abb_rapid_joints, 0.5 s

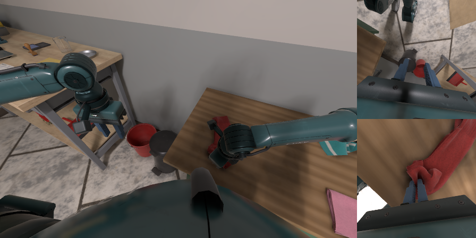R joints 88 34 -113 127 -124 74 50, 369 -104 827, 29 0 -96, 74 -63 23, 7. L joints 87 69 -83 132 92 -94 65, 332 253 948, 0 0 -100, -3 100 0, 40. Torso joints 366. Base. Camera 108 12 1294, 67 10 -73, 15 -99 0
T_ROB_R: MoveAbsJ [88.2,33.8,-113.2,126.6,-123.9,74.5,50.3], vmax, fine, tool0;
T_ROB_R: g_MoveTo 7.3;
T_ROB_L: MoveAbsJ [86.7,69.1,-83.0,132.4,91.7,-93.8,64.9], vmax, fine, tool0;
T_ROB_L: g_MoveTo 40.2;
Set_torso [366.5];
Set_base [0.0,0.0,0.0];

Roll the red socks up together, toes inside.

T_ROB_R: MoveAbsJ [91.4,43.0,-106.2,114.4,-85.3,64.2,6.6], vmax, fine, tool0;
T_ROB_R: g_MoveTo 0.2;
T_ROB_L: MoveAbsJ [86.7,69.1,-83.0,132.3,91.7,-93.8,64.8], vmax, fine, tool0;
Set_base [0.1,0.0,0.0];
